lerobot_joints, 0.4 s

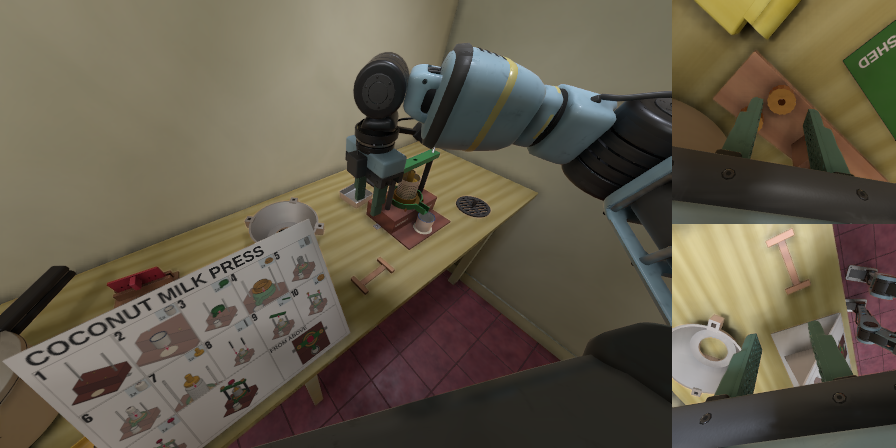R joints 126 33 -89 93 99 -97 -46, 523 -155 280, 0 0 -100, -95 -30 0, 46. L joints 111 83 -116 47 -69 68 109, 324 791 66, 0 1 -100, 50 86 1, 41. Torso joints 422. Base. Head -12 45. Camera 186 -17 572, 69 -15 -71, -21 -98 0
{"right_j1.pos": 125.5, "right_j2.pos": 32.9, "right_j3.pos": -88.8, "right_j4.pos": 93.5, "right_j5.pos": 99.2, "right_j6.pos": -96.5, "right_j7.pos": -46.2, "right_grip.pos": 42, "left_j1.pos": 111.2, "left_j2.pos": 83.5, "left_j3.pos": -116.2, "left_j4.pos": 46.6, "left_j5.pos": -68.9, "left_j6.pos": 68.0, "left_j7.pos": 108.9, "left_grip.pos": 37, "t1.pos": 421.9, "forward.pos": 0.0, "left.pos": 0.0, "turn_left.pos": 0.0, "pan.pos": -12.0, "tilt.pos": 44.9}

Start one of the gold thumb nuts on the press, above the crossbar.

{"right_j1.pos": 125.5, "right_j2.pos": 32.8, "right_j3.pos": -88.8, "right_j4.pos": 93.3, "right_j5.pos": 99.2, "right_j6.pos": -96.5, "right_j7.pos": -46.3, "right_grip.pos": 42, "left_j1.pos": 107.7, "left_j2.pos": 81.7, "left_j3.pos": -116.6, "left_j4.pos": 44.4, "left_j5.pos": -64.9, "left_j6.pos": 66.3, "left_j7.pos": 107.2, "left_grip.pos": 37, "t1.pos": 421.8, "forward.pos": 0.1, "left.pos": 0.0, "turn_left.pos": 0.0, "pan.pos": -11.8, "tilt.pos": 44.9}
